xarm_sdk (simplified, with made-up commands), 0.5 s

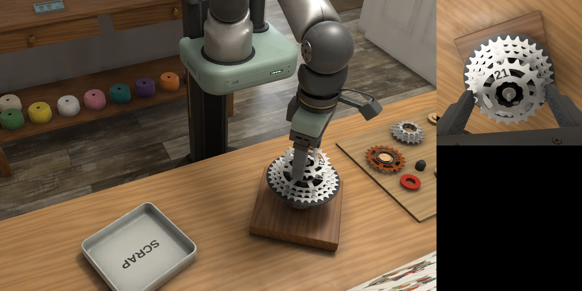R 645 -123 158, -1 0 -100, 62 -78 0, 86. Base. Camera 1123 -512 711, -68 30 -66, 41 91 0
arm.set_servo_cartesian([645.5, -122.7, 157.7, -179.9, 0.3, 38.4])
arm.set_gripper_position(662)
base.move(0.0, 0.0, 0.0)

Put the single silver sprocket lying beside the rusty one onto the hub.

arm.set_servo_cartesian([644.7, -122.3, 148.6, -180.0, 0.3, 38.4])
arm.set_gripper_position(584)
